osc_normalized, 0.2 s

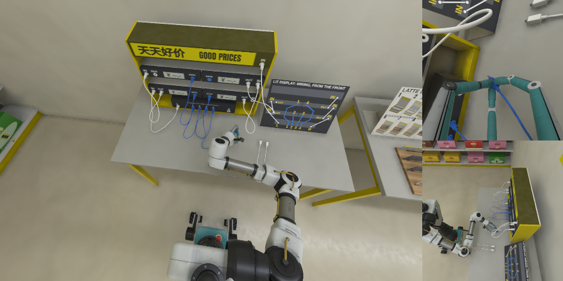R 689 -72 59, 72 -31 -62, -56 28 -78, 5, tips 0 -5 198, 10 4 199, -10 4 199. Base. Camera 148 3 960, 45 7 -89, 14 -99 0

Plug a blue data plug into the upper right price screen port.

[-0.030, 0.230, 0.169, 0.036, -0.033, 0.157, 0.87, 0.000, 0.000, 0.000, 0.000, 0.000, 0.000, 0.000, 0.000, 0.000, 0.000, 0.000, 0.000]
